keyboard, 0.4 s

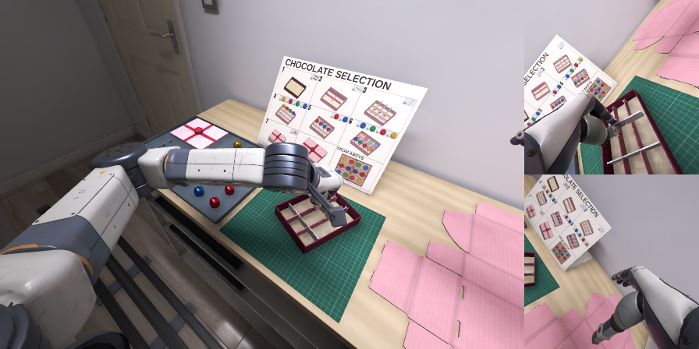R 420 211 245, 0 100 0, 27 0 96, 96, tips 15 -12 123, 21 106 124, 4 106 125, -13 107 122, -28 104 102. L 140 417 328, 5 99 14, -82 12 -56, 0, tips 15 -40 124, 16 -53 126, 7 -44 69, -10 -41 61, -22 -39 56. Base. Head 15 44. Camera 483, 0 70 72, 100 0 0

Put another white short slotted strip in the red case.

L> f5 w1
